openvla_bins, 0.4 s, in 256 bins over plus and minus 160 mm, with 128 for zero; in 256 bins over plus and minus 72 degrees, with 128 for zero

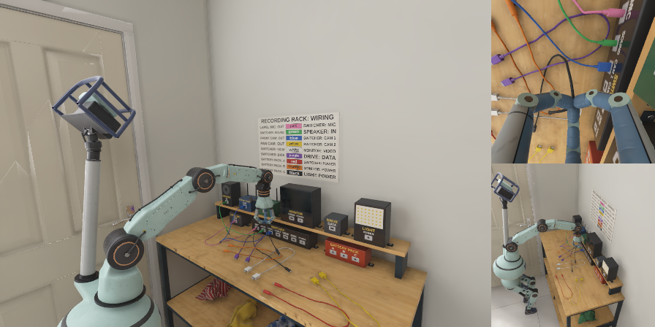R 103 312 1289, 5 99 15, 93 -10 34, 0, tips 0 -7 132, 8 5 132, -6 4 132. Base. Camera 628, -5 -99 -15

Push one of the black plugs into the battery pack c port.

78 114 115 128 128 128 0 128 128 128 128 128 128 128 128 128 128 128 128
